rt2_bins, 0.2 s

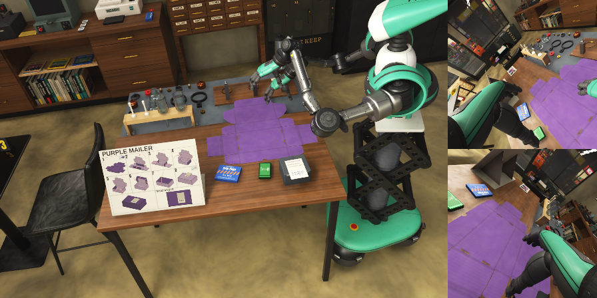R 510 -64 976, 0 0 -100, 96 27 0, 96, tips 15 -12 123, 21 106 124, 4 106 125, -13 107 122, -28 104 102. L 534 118 1182, 0 -1 -100, -100 0 0, 96, tips 15 12 123, 21 -106 124, 4 -106 125, -13 -107 122, -28 -104 102. Base. Camera 305 1445 2069, 25 -70 -67, -97 -23 -12

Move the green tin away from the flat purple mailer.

0 128 128 128 128 128 128 0 128 128 128 128 128 128 128 128 128 128 128 128 128 128 128 128 128 128 128 128 128 0 128 128 128 128 128 128 128 128 128 128 128 128 128 128 128 151 133 118
